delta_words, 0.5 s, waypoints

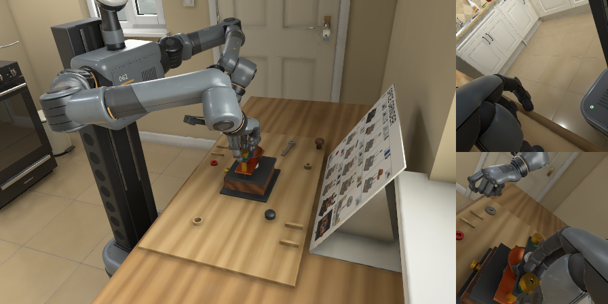R 8 459 756, 5 99 13, 44 -14 89, 28, tips 16 24 124, 26 69 125, 6 69 125, -13 41 66. L -57 559 1092, 0 100 1, 78 -1 63, 30, tips 17 -15 108, 27 -78 109, 6 -44 74, -13 -40 66. Base. Camera 610, -3 52 85, 100 7 0

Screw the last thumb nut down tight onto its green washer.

R tipaway 1 cw 11 tipleft 2 close 9t500505500i500496500m500495500r500500500 L left 1 up 1 open 1t500501500i500500500m500500500r500500500 B500500500
